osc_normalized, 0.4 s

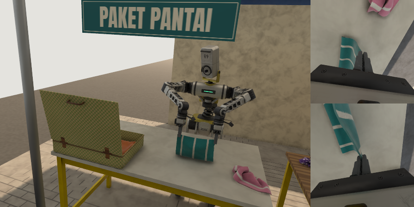R 591 -121 174, 20 0 -98, 98 0 20, 3. L 590 125 174, 20 0 -98, 98 1 20, 3. Base. Camera 1986 142 808, -91 -30 -28, -33 94 6

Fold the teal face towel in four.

[-0.152, 0.000, 0.230, -0.003, 0.120, 0.006, 1.00, -0.153, 0.002, 0.231, -0.010, 0.117, -0.001, 0.91, 0.000, 0.000, 0.000]
